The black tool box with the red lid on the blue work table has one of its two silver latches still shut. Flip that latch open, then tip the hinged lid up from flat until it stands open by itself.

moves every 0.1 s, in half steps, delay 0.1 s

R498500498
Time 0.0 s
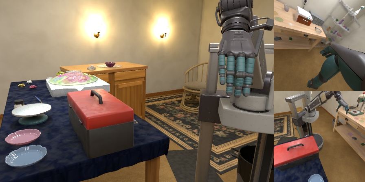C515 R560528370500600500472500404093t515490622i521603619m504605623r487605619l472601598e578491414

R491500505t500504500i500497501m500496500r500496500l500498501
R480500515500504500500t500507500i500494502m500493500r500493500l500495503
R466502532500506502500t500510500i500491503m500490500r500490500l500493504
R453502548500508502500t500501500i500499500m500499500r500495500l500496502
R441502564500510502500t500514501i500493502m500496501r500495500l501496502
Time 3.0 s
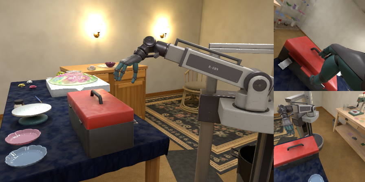C515 R485552499478597486424474440074t515503622i521592622m504593623r488593620l472593603e538516516

R471546587492518511500
R474546579492516511500
R481540562493514509500
R487534545495512507500
R492524528497508507500
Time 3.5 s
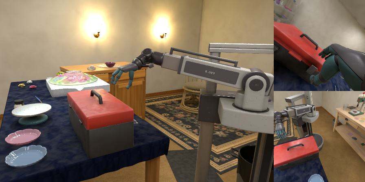C515 R478563520467593481420462454074t515503622i521592622m504593623r488593620l472593603e537530534

R497516517499504504500
R499508508500502502500
hold
R500500498
hold
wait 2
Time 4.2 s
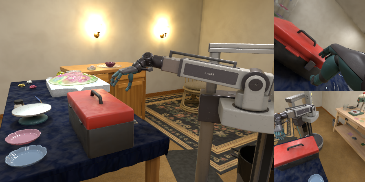C515 R477567523465592481419460457074t515503622i521592622m504593623r488593620l472593603e537535537

hold
R501498496
hold
R501498496
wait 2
R497502496
R489516492
R482534487
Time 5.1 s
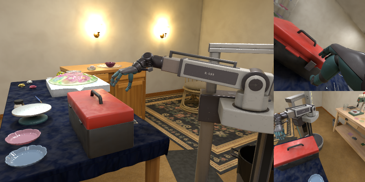C515 R476567523465592481419460457074t515503622i521592622m504593623r488593620l472593603e537535537

R482546487
R486550490
R491546493
R493538495
R495528495
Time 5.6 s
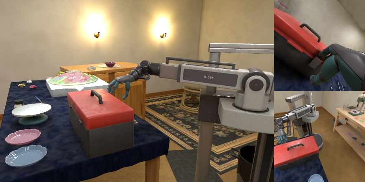C515 R472579521465592481419460457074t515503622i521592622m504593623r488593620l472593603e534544535

R499522496
R502512498
R504506499500500500500
R509504503
R515504506m500499500
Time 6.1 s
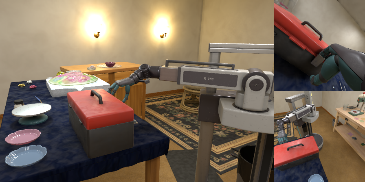C515 R472583521464591480420459457076t515503622i521595622m504594623r488593620l472593603e534548535

R526506512
R535510515i500498501
R537522517i500499500
R533532515
R524538512
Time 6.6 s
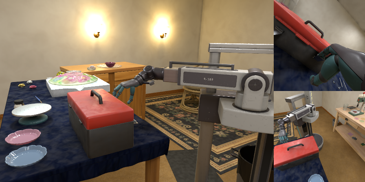C515 R480587525464591481420459457075t515503622i521592622m504593623r488593620l472593603e540551538

R517542507
R510538502
R506530501
R502518498
R500510498
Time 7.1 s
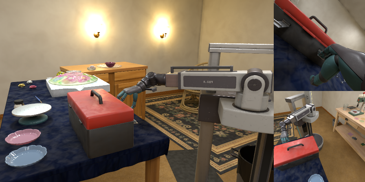C515 R483596527464591481420459457075t515503622i521592622m504593623r488593620l472593603e544559539

hold
hold
hold
R501488496497498507500t500496500i500504499m500504500r500504500l500503499
R505474493494496513500t500493500i500507499m500507500r500507500l500505497
R507458483489494520500t500490500i500510498m500510500r500510500l500507496
